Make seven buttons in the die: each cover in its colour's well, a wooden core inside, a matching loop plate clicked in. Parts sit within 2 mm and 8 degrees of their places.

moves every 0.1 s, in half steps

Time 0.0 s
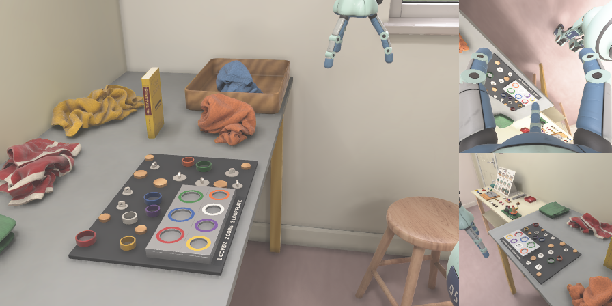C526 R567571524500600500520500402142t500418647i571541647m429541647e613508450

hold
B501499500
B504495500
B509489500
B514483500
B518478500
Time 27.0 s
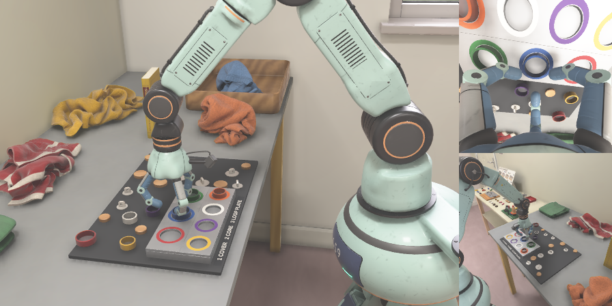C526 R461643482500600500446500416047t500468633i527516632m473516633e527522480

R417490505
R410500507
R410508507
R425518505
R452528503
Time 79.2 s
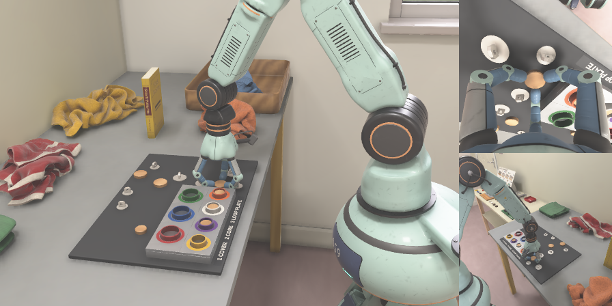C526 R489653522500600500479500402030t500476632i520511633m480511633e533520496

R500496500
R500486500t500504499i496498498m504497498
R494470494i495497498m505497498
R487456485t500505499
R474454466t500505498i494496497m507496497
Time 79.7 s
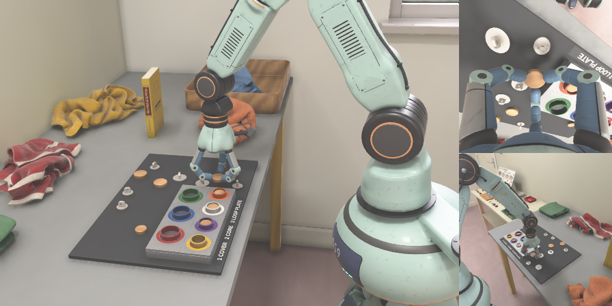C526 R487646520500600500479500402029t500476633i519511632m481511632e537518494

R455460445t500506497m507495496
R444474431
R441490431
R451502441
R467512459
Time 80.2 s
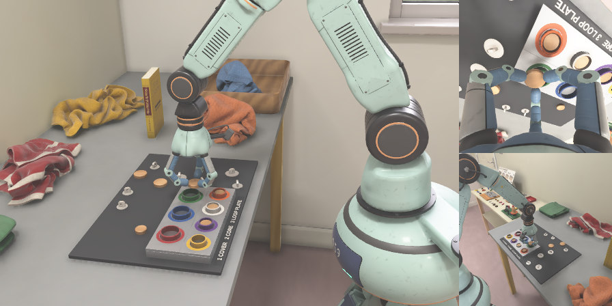C526 R473642503500600501479501402029t500476633i519511632m481511633e534518487

R481514476
hold
hold
hold
R499500501
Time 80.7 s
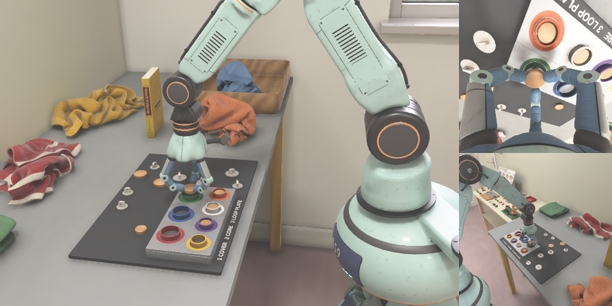C526 R472643501500600500479500402029t500476633i519511632m481511633e532519486

hold
R499504499
R499508499
R500514500
R501514499
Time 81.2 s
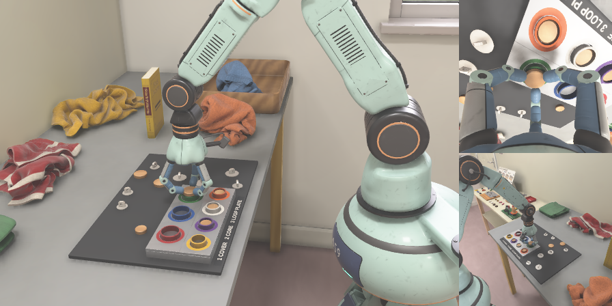C526 R471645501500600500479500402029t500476633i519511632m481511633e531520487

R501510499i494495497m506494496
hold
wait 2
Rt500503498i497497498m503497498
Rt500501500i499500500m501500500
Rt500498500i502501500m498501500
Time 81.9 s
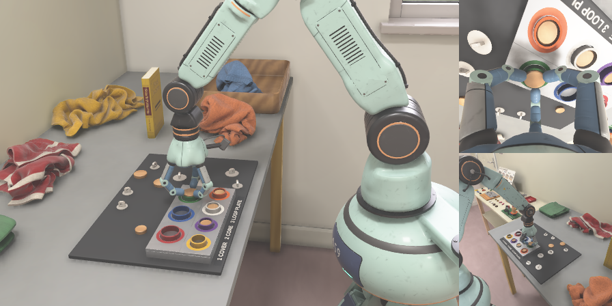C526 R471646501500600500479500402029t500475633i519511633m481511633e530521487

Rt500495500i504502500m496502500
Rt500494500i507504500m493504500
Rt500496500
Rt500499500
Ri501501500m499501500
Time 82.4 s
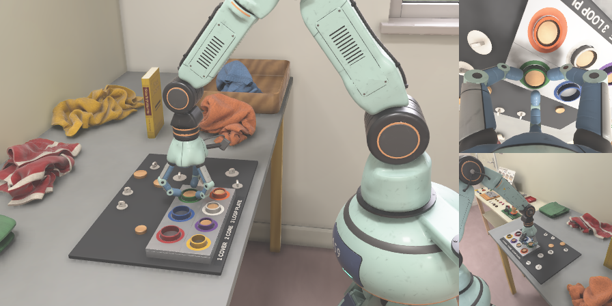C526 R471646501500600500479500402043t500470633i525514633m475515633e530521487

R499494501
R496484507
R485482519
R468486536500502500500
R453492554500504500500
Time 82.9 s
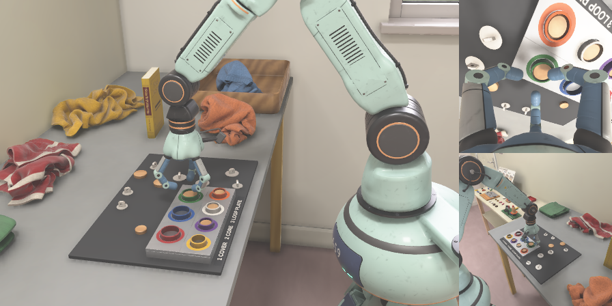C526 R469643504500600500479500402043t500470633i526515633m474515633e530521488

R441498569
R436502574500504500500
R437508573
R447518560500504500500
R464528540
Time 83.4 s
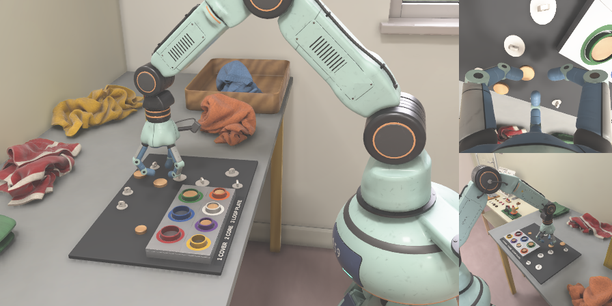C526 R452644524501600499475500403043t500470633i526515633m474515633e518532498

R482526521501502501500
R494514509
R499502501
hold
hold
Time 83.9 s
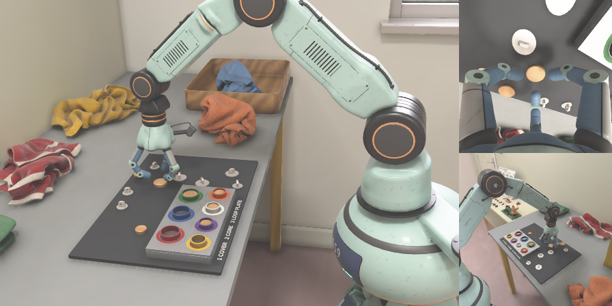C526 R450648527500600500474500403043t500470633i526515633m474515633e516535500

R500514500
R500526500
R500526500
R500516500
R500508500
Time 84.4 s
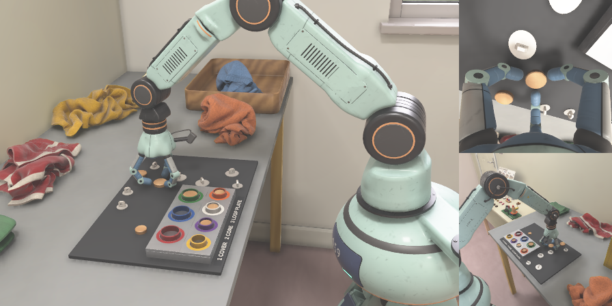C526 R450653527500600500474500403043t500470633i526515633m474515633e514537500

hold
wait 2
Rt500506500i496497500m504497500
hold
Rt500505500i496498500m504497500
Rt500503500i495498500m505498500
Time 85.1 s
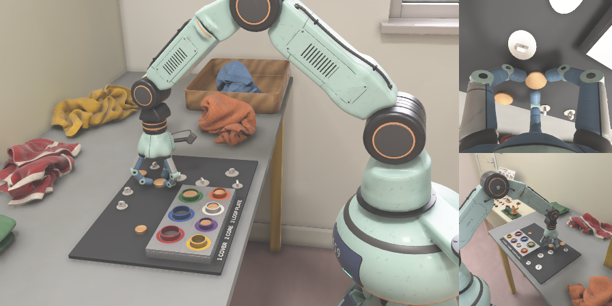C526 R450653527500600500474500403034t500476633i522512633m478512633e514537500

Rt500503500i495498500m505498500
Rt500503500i498499500m502499500
Rt500499499i498499498m502499498
Rt500501498i495497497m505497497
R500498500i495497497
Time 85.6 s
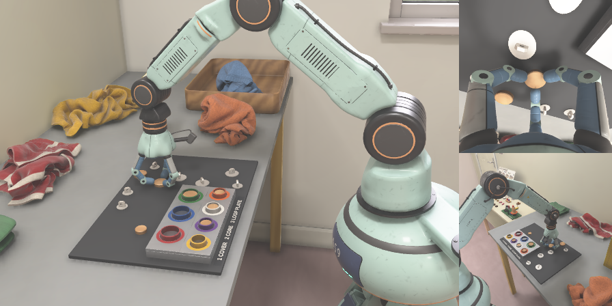C526 R450653527500600500474500403030t500477632i520511632m480511632e514537500

R499488499t500504498i494497497m506497497
R503472491t500505498
R508458480i493496497m507496497
R516458460t500506497m507496496
R526466436m507495496
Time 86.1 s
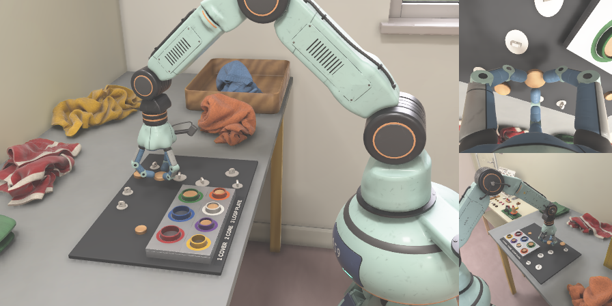C526 R452645522500600500474500403029t500476633i519511633m481511633e518532497

R534476416
R537490410
R537498410
R537500410
R533500415
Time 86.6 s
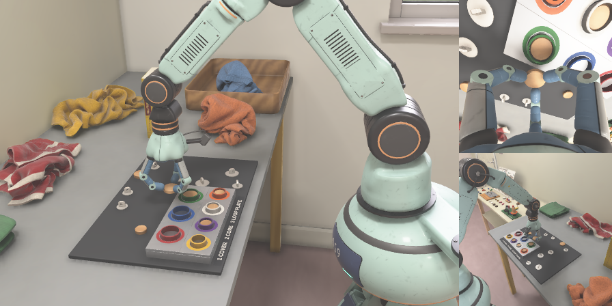C526 R461642498500600501474501403029t500476633i519511633m481511633e527523486

R533500420
R527502432
R521506450i493495496
R512506470
R504502487
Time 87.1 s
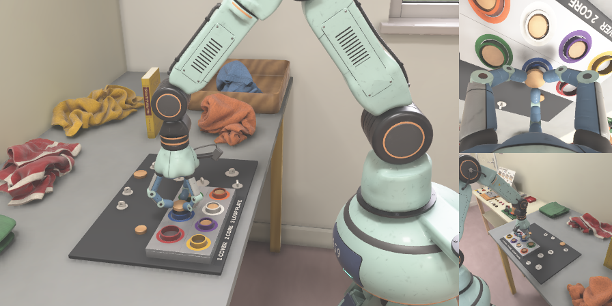C526 R467643482500600501474501403029t500476633i519511633m481511633e531520479

hold
hold
hold
R500504500
R500510500
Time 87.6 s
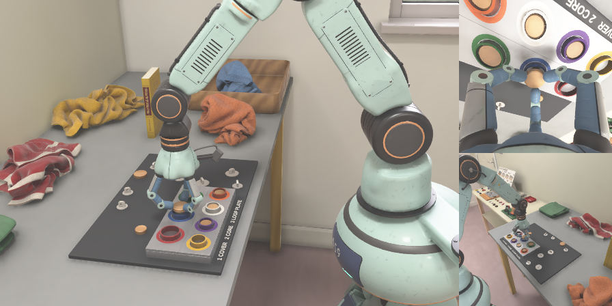C526 R467644482500600500474500403029t500476633i519511633m481511633e530520479

R501514499
R501516499
R500510500i494494496m506494496
hold
hold
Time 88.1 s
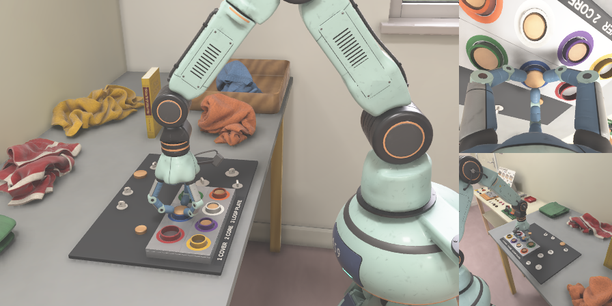C526 R467646482500600500474500403029t500476633i519511633m481511633e529521479

Rt500504498i495496497m505496497
Rt500502499i498499499m502499499
Rt500499500i501501500m499501500
Rt500497500i503502500m497502500
Rt500494500i505503500m495503500
Ri506503500m494503500
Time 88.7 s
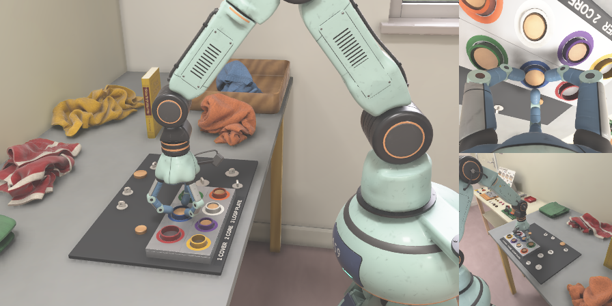C526 R467646482500600500474500403037t500472633i522513633m477513633e529521479

hold
hold
Ri501501500m499501500
R499492504
R494484511
R482482530
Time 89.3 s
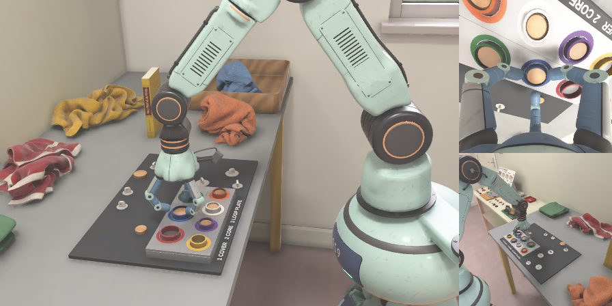C526 R467644483500600500474500403044t500470633i526515633m474515633e530521480

R470488551
R458494571
R451498581
R450500585
R449500587
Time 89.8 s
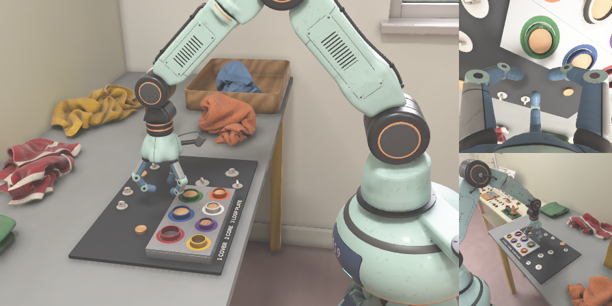C526 R456642502501600500474500403044t500470633i526515633m474515633e523526488

R450500585
R449500587
R449500587
R450502585
R453508583
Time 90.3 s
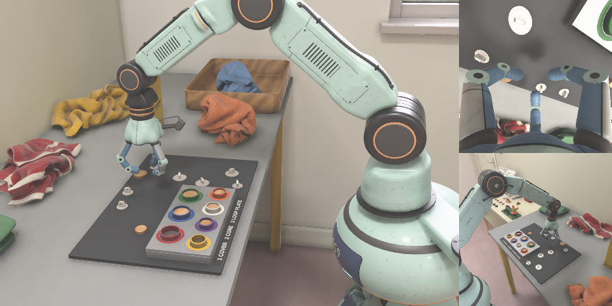C526 R442642526501600500474500403044t500470633i526515633m474515633e513537500

R457514575
R467522557
R479528536
R490520516
hold
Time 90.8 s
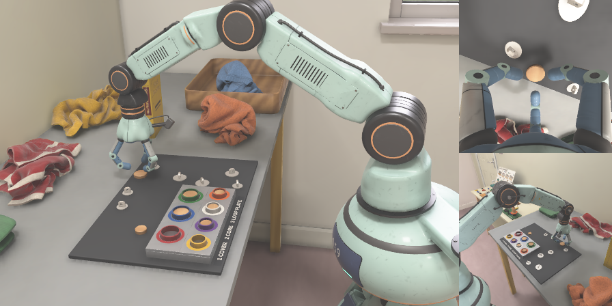C526 R435648539501600500474500403044t500470633i526515633m474515633e507549507

R500500500
hold
R500502500
R499512499
R500524497
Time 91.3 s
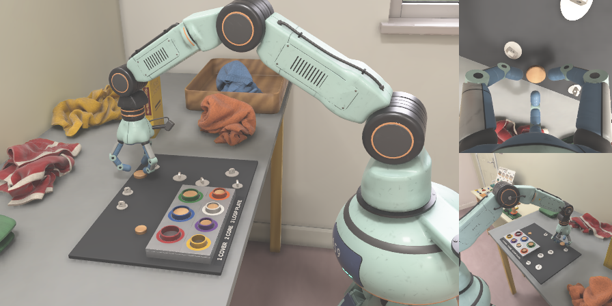C526 R435649539500600500474500403044t500470633i526515633m474515633e507549507

R501526499
R500518500
R500508500
R500502500
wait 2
Rt500506500i495497500m505498500
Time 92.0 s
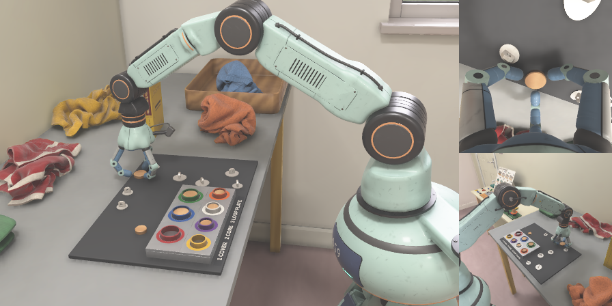C526 R435653539500600500474500403044t500470633i526515633m474515633e506551508

hold
Rt500505500m505498500
Rt500504500i495497500m504497500
Ri495497500m504497500
Rt500498500i499500500m500499500
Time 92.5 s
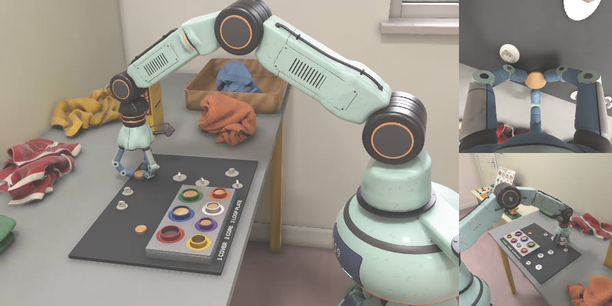C526 R435653539500600500474500403031t500477633i520512633m480512633e506551508

Rt500500498i497498497m503498497
Rt500502497i495497496m505498496
R500496500t500503498
R500486500t500504499i495497498m505497498
R504472493500502500500t500505499
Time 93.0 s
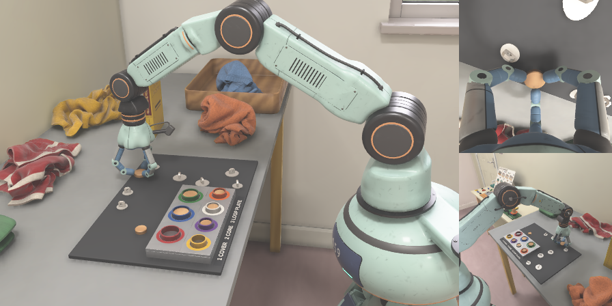C526 R435651539500600500474500403030t500476632i519511632m481511632e506550507

R508460480500506500500t500505498i494496497m506496497
R515456459500508500500
R525464432500510500500
R533480415499510499500
R537490408499508499500
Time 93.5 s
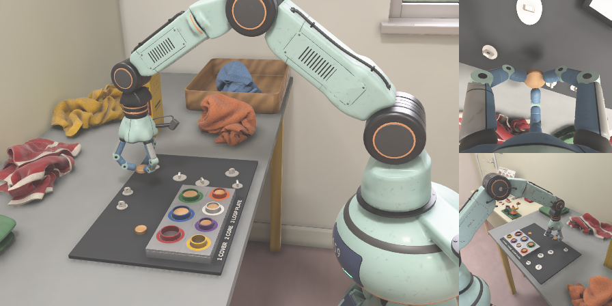C526 R440642525500600500467500406029t500476633i519511632m481511632e512538499

R536496406500508500500
R534500408500510500500t500506497i493496496m506495496
R534500408499510499500m507495496
R536500409499508499500
R537500408499508499500
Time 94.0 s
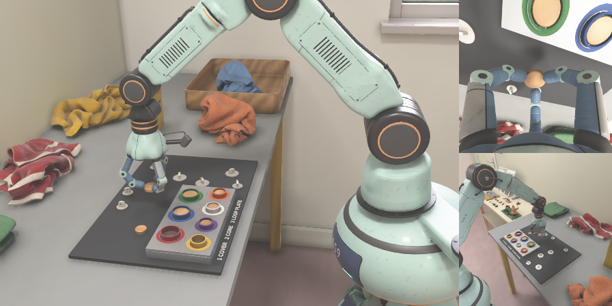C526 R450642500500600500459500409029t500476633i519511632m481511632e520529487

R537500408499510499500t500504498i496497498m505496498
R536500406500510500500t500504497i495496497m505496497
R534500408500508500500t500505497
R534500410499508499500t500504497i496497497
R532500419499508499500
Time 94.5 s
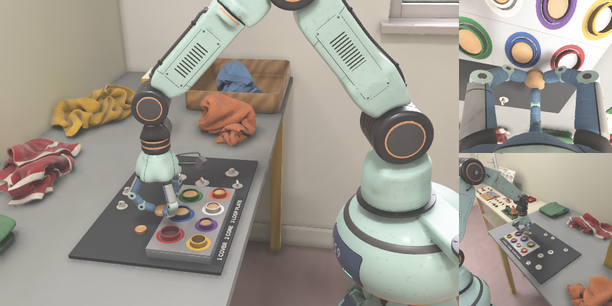C526 R459642474500600501451501413029t500476633i519511632m481511633e526524476

R525502432497508500500t500505497i495496497
R519506449497510500500t500505498
R511506469500508500500
R506504489m506496496
R501500499499500499500
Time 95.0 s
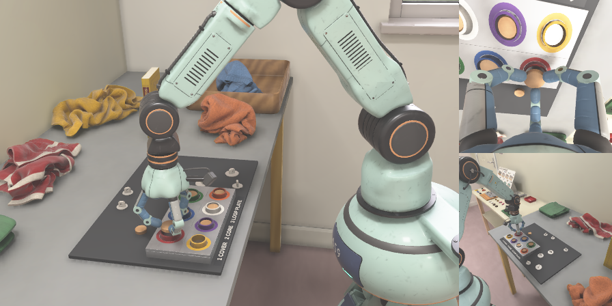C526 R464643462500600501445501416029t500476633i519511632m481511632e528522472

hold
hold
R500506500
R499510499
R499514499
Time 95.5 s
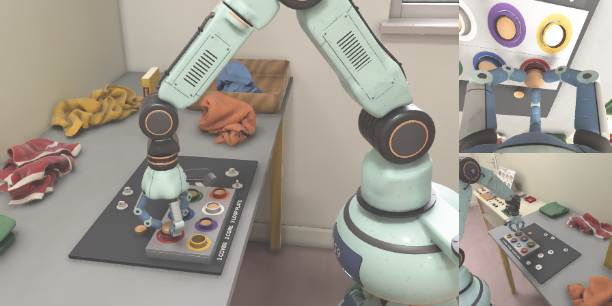C526 R463644462500600500446500416029t500476633i519511632m481511632e527523472

R500514500
R503510500
hold
R500500500
hold
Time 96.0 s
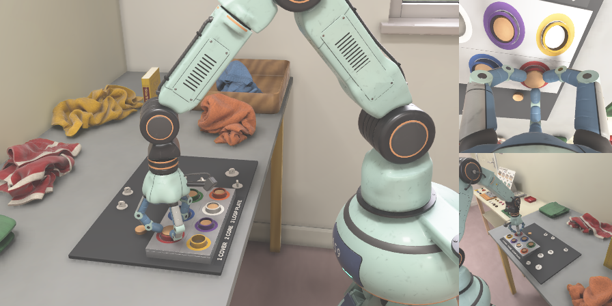C526 R464646462500600500446500416029t500476633i519511632m481511632e526524472

Rt500504498i496497498m504496498
Rt500501499i499499499m501499499
Rt500499500i501501500m499501500
Rt500497500i503502500m497502500
Rt500495500i504503500m496503500
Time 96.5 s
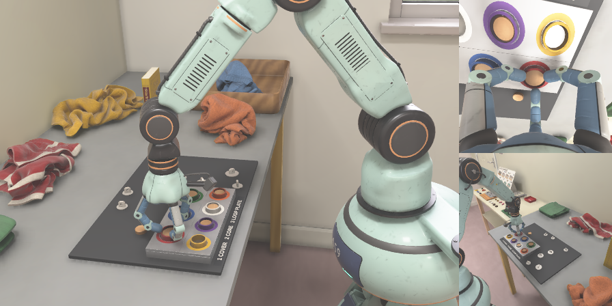C526 R464646462500600500446500416033t500474632i520512632m479512632e526524472

hold
Rt500497500i502501500
Rt500499500
R500498500t500501500m499500500
R496490501t500501500
R489482506i501501500m499500500
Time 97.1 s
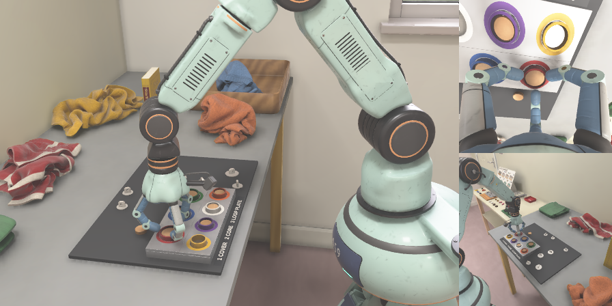C526 R463645462500600500446500416039t500471632i523513632m476514632e527524472

R471482519
R452488532
R437500542t500501500i501500500
R430510546
R445524536
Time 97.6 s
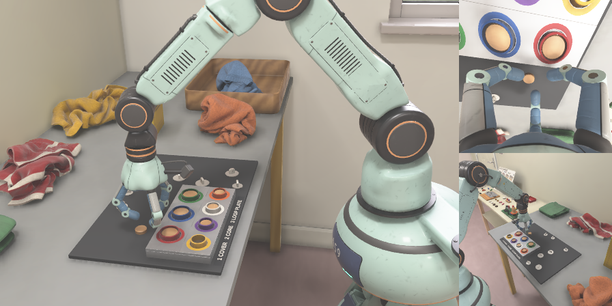C526 R450643471501600500446500416040t500472632i524514633m476514632e520529475

R469532520
R486522509
hold
hold
hold
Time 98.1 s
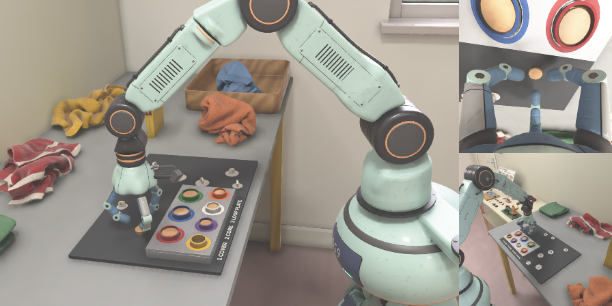C526 R446648474500600500446500416040t500472632i524514633m476514632e515533476

hold
hold
R500504500t500502499i498499499m502499499
R501508501t500505498i493496497m506497497
R501516501t500502499i497499499m502499499
R500522500t500505498i494496497m506496497
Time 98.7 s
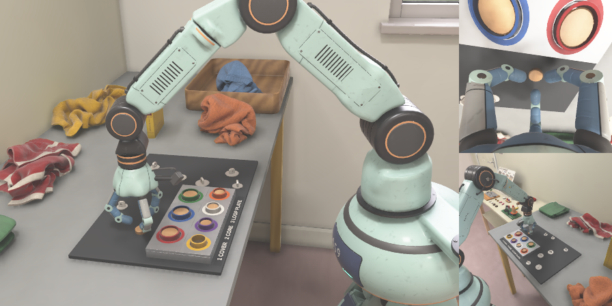C526 R446650474500600500446500416032t500475631i520512631m479512631e515534476

R499520499t500500501i499500501m501500501
R500516500t500503500i495497499m505497499
Rt500498502i503502503m497502503
Ri504502502
hold
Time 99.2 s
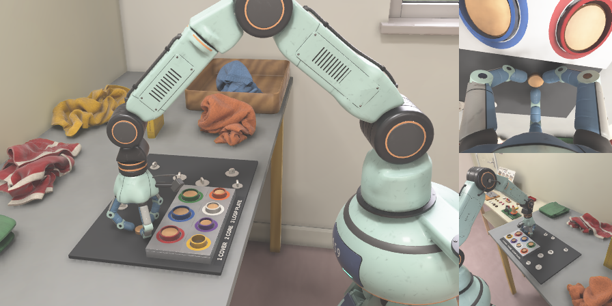C526 R446653474500600500446500416030t500476632i520511632m480511632e513535476

hold
Rt500506500i496498500m504498500
hold
Rt500505500m505497500
Rt500503500i496498500m504497500
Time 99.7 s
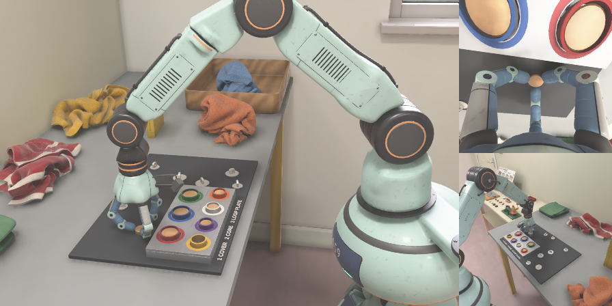C526 R446653474500600500446500416023t500481632i517510632m483510633e513535476

Rt500503500i496498500m504497500
Rt500498500i496497500m500500499
Rt500500499i498499499m502499498
Rt500502498i496498497m505497497
R500500500
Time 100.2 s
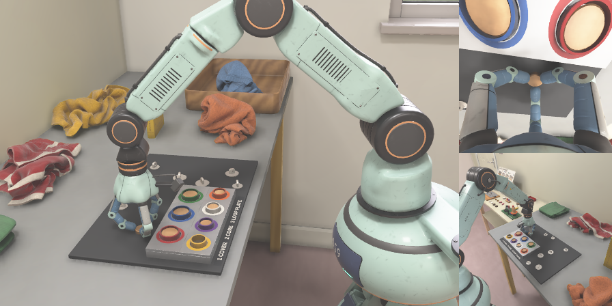C526 R446653474500600500446500416020t500481632i515509632m484509632e513535476

R500492500t500503498i496498497m506497497
R501480499
R510464493
R525452486
R549454473
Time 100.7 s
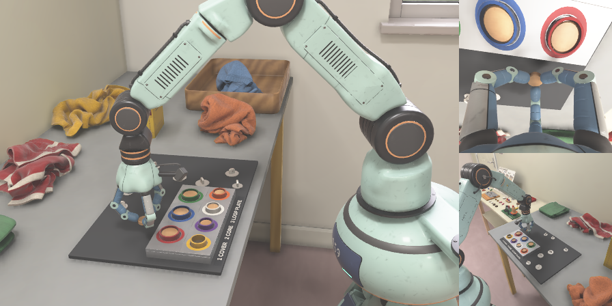C526 R450644472500600500446500416020t500481632i515509632m484509633e518530476

R572466458
R584482451
R587494451t500504498i495497497m507496496
R581500454
R574504458i494497496m507496495
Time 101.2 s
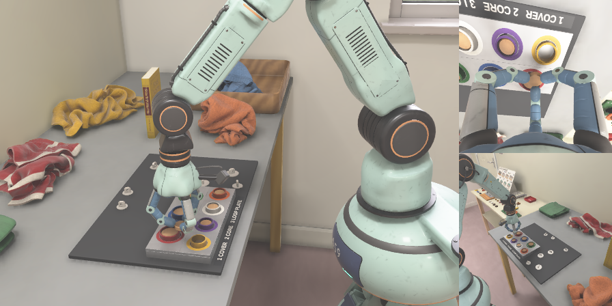C526 R472641458500600500446500416020t500481632i515508632m484509633e533519471

R556510468t500505497m508496495
R537512480
R518508490
Rm508495495
hold
hold
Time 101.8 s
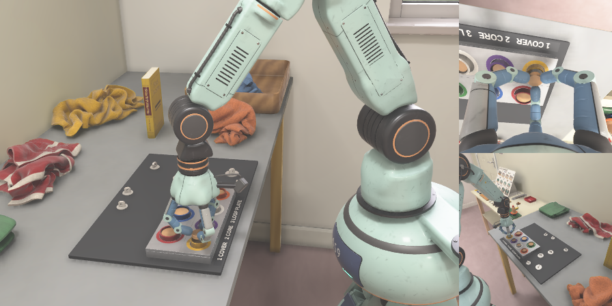C526 R479643454500600500446500416020t500481632i515508632m484509633e537517470

R499506499
R499510499
R500514500
R501514501
R501510501
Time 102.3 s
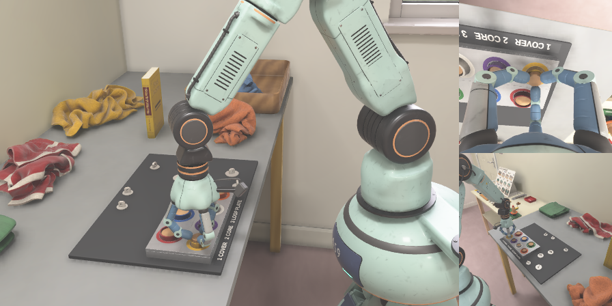C526 R479645454500600500446500416020t500481632i515508632m484509633e535518469

R500504500
hold
hold
Rt500503498i497499498m504497497
Rt500501500i499500500m501500500
Rt500498500i502501500m498501500
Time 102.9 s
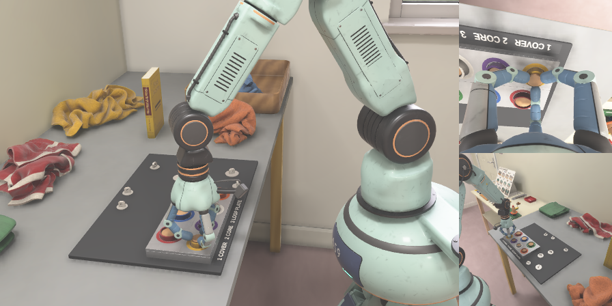C526 R479646454500600500446500416020t500481632i515508632m484509633e535518469

Rt500495500i504502500m496502500
hold
hold
Rm498501500
Rm498501500
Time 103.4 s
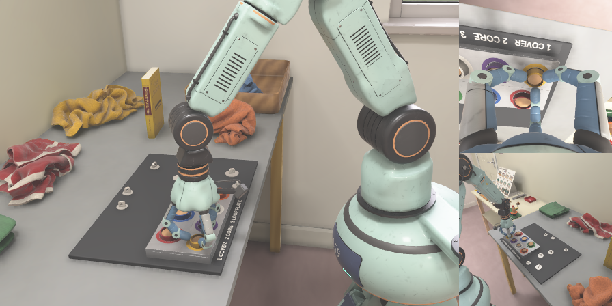C526 R479646454500600500446500416029t500476632i519510632m481511632e535519469

R499494501m499501500
R497486506i501501500
R492482520500494500500
R482486544500482500500t500501500
R474492567500474500500
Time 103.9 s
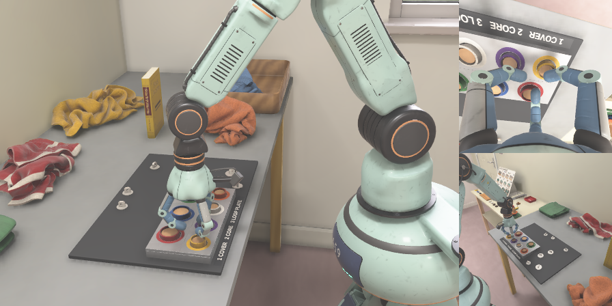C526 R476643461500600500453500412030t500477632i520511632m480512632e536518472

R467496582501472501500
R463498592501472501500
R462500597500472500500
R462500597500470500500
R463500595503470500500
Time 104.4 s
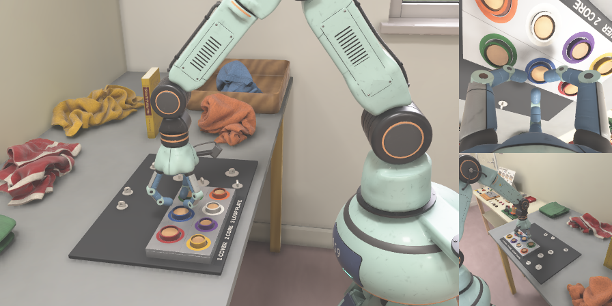C526 R466642487500600499479499402030t500477632i520511632m480512632e531520481

R460500595503470500500
R460500595501472501500
R460500595501472501500
R464500594501470501500
R463500595501470501500
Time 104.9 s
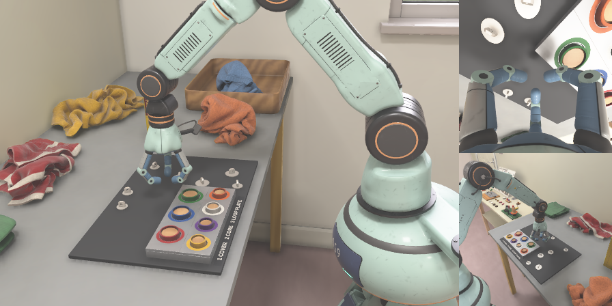C526 R456642513500600499507499400030t500477632i520511632m480512632e523526491

R460500595501472501500
R462502594501472499500
R462502594501472499500
R463504592501472501500
R464510591501470501500
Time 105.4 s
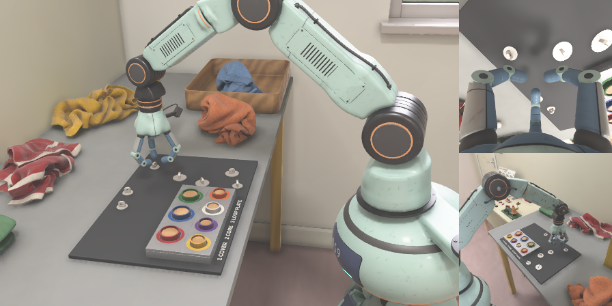C526 R446643539501600500533499406030t500477632i520511632m480512632e515537504

R471518572501472501500
R479528550501472501500
R488524527501478501500
R496512510
hold
